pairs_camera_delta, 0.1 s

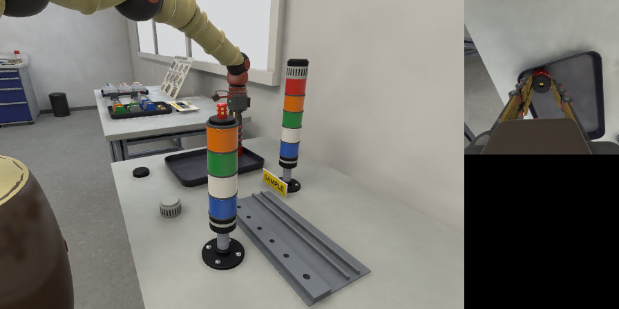R 15 -57 1014, -2 93 38, 28 37 -89, 43. Camera 405, 1 -92 -39

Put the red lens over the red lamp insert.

position x=+0 y=-16 z=-9 rotation rx=+0.4 ry=+0.0 rz=-0.1 grip=-9
